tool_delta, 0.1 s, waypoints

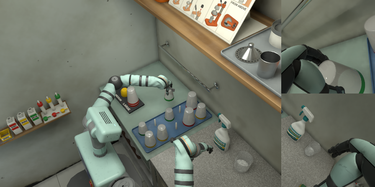R 144 1039 580, 0 100 0, 87 0 49, 81, tips 13 -10 103, 18 89 104, 3 90 105. L 47 1291 1233, 0 100 0, -36 0 -93, 47, tips 13 -10 104, 18 -70 105, 3 -70 105. Base. Camera 1478, -8 72 69, 99 12 0

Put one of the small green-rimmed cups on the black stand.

R501500500500500500500 L423482496500500496486t501486498i500510499m500505499 B500499499
